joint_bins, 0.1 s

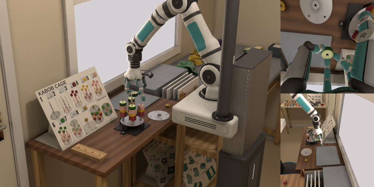R joints 7 26 113 0 40 -48, 544 -57 988, 1 0 -100, 75 66 0, 32, tips 0 -23 146, 104 -34 136, 14 20 147, -14 19 147, -104 -34 136. Torso joints 754. Base. Camera -640 1687 1918, 50 -76 -41, -84 -55 0

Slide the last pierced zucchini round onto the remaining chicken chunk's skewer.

124 117 135 130 132 134 28 128 128 128 128 128 128 128 128 128 128 128 128 128 128 128 128 128 128 128
